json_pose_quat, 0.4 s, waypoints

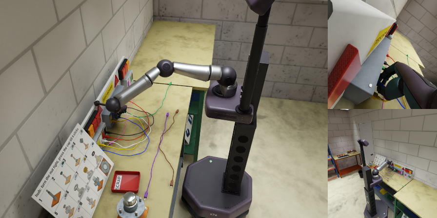R 667 197 922, 10 -10 -99, 5 -99 10, 7, tips 15 35 124, 24 57 125, 6 58 125, -11 43 56, -22 42 51. Base. Camera 63 1468 2070, 19 -76 -62, -97 -24 0
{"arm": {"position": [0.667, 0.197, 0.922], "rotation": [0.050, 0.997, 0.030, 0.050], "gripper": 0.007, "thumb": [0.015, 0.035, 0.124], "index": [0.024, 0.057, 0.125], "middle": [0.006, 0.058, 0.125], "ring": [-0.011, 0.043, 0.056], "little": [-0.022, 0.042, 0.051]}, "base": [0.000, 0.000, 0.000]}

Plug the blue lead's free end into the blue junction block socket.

{"arm": {"position": [0.681, 0.198, 0.924], "rotation": [0.050, 0.996, 0.031, 0.067], "gripper": 0.000, "thumb": [0.022, 0.077, 0.099], "index": [0.019, 0.033, 0.113], "middle": [0.005, 0.037, 0.113], "little": [-0.021, 0.041, 0.051]}, "base": [0.000, 0.001, 0.000]}
